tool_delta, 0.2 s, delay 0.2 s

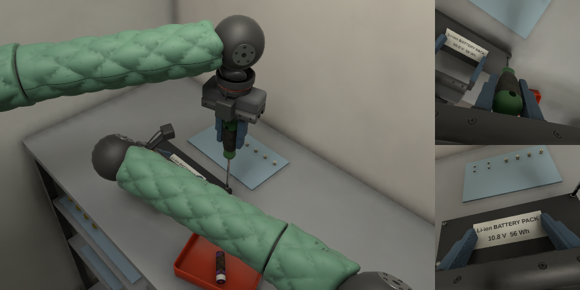R -62 642 633, 53 65 54, 71 0 -70, 100. L 44 505 583, 0 100 0, 89 0 -46, 32. Base. Camera 698, 2 67 74, 100 -4 0

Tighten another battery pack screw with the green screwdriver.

R496501504500499500500 L501501505500500609469 B500500500
